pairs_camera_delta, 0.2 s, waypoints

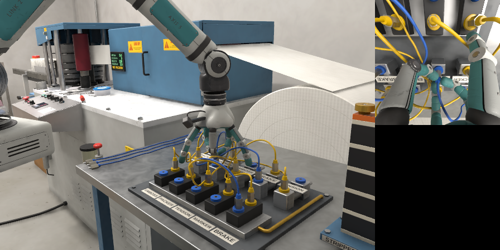R 79 87 876, 4 96 26, 23 -27 94, 10, tips 0 -10 130, 89 -29 145, 9 10 128, -12 9 133, -89 -29 145. Base. Camera 1189, -3 -97 -26

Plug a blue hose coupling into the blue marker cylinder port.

position x=-2 y=+16 z=+3 rotation rx=-0.3 ry=-0.1 rz=+0.5 grip=-10 thumb thumb_x=+0 thumb_y=+11 thumb_z=-9 index index_x=+0 index_y=+0 index_z=+0 middle middle_x=-8 middle_y=-9 middle_z=-6 ring ring_x=+12 ring_y=-9 ring_z=-11 little little_x=-1 little_y=+0 little_z=-1 | base forward=+0 left=-1 turn_left=+0.0
